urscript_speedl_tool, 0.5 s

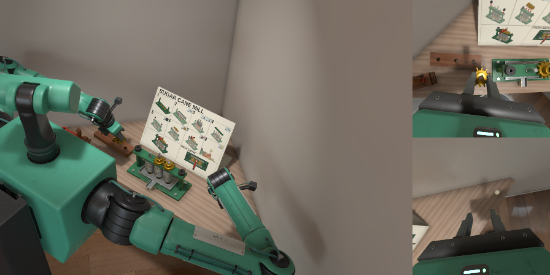R 224 1270 904, 41 91 8, 19 0 -98, 41. L -255 1285 1268, 28 91 29, 73 0 -68, 25. Base. Camera 1443, 6 71 71, 100 -8 0

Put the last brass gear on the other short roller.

speedl(in_tool([0.000, 0.001, 0.000, 0.00, 0.00, 0.00]), a=5) # right
rq_move(159) # right
speedl(in_tool([0.074, 0.205, -0.022, -0.06, 0.00, 0.16]), a=5) # left
rq_move(255) # left
set_base([0.000, 0.000, 0.000])
